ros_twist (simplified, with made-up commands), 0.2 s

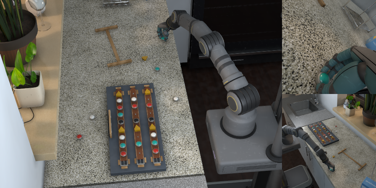R 308 -600 12, 0 0 -100, 51 -86 0, 18, tips 13 23 104, 20 54 105, 5 54 105. Base. Camera 512 1194 1481, -3 -69 -72, -100 7 -3

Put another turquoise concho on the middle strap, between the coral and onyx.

twist: {linear: {x: 0.031, y: 0.086, z: 0.041}, angular: {x: 0.01, y: 0.00, z: 0.25}}
gripper: {position: 0.003}
thumb: {thumb_x: 0.000, thumb_y: 0.000, thumb_z: 0.000}
index: {index_x: -0.001, index_y: -0.005, index_z: -0.001}
middle: {middle_x: 0.004, middle_y: -0.006, middle_z: 0.000}
cmd_vel: {linear: {x: 0.000, y: 0.000}, angular: {z: 0.00}}
